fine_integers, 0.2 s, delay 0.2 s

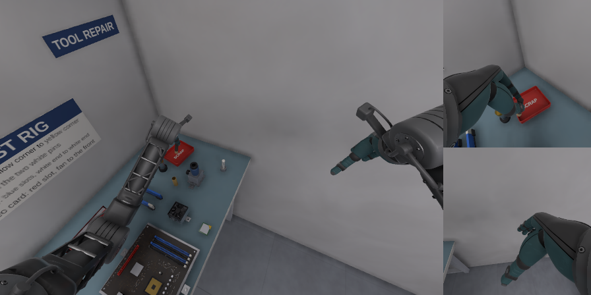R 638 -38 1162, -1 29 -96, 96 -26 -9, 96, tips 15 -12 123, 21 106 124, 4 106 125, -13 107 122. L 539 525 962, 31 -3 -95, -9 -100 1, 3, tips 15 -32 125, 17 -57 127, 6 -44 64, -10 -42 57. Base. Camera 223 47 1527, 53 40 -75, 60 -80 0
63794,-3750,116194,-23088,-17341,-2448,9600,1495,-1204,12306,2111,10566,12424,395,10634,12532,-1255,10670,12162,53922,52486,96220,30784,-1366,4921,319,1519,-3248,12488,1660,-5721,12669,645,-4414,6417,-1007,-4234,5691,0,0,0

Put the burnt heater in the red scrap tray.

63799,-3765,116208,-23087,-17342,-2441,9600,1492,-1201,12307,2112,10562,12425,393,10631,12533,-1256,10666,12164,55103,57580,91631,31209,-1059,3529,0,1614,-4271,12182,1805,-4722,12302,641,-4411,6401,-1006,-4237,5682,0,1,0
